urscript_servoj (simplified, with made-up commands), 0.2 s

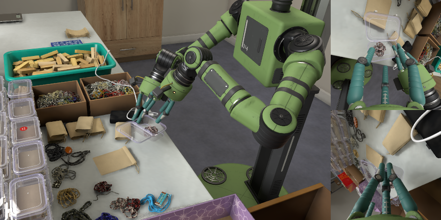R joints 46 7 -53 96 -153 82 86, 553 73 77, 51 35 -79, -28 -80 -53, 7. L joints 61 47 -57 122 -121 86 131, 503 135 143, 45 -21 -87, 79 -35 50, 60. Torso joints 633. Camera 705 953 688, -23 -81 -54, -97 24 5
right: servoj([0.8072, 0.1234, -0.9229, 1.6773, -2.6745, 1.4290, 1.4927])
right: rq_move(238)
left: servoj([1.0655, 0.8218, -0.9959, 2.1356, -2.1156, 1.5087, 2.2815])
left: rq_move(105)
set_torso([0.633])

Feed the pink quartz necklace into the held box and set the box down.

right: servoj([0.7782, 0.1060, -0.9630, 1.6560, -2.7159, 1.3880, 1.5194])
right: rq_move(254)
left: servoj([1.1028, 0.9275, -0.9136, 2.2150, -1.9853, 1.5527, 2.2664])
left: rq_move(80)
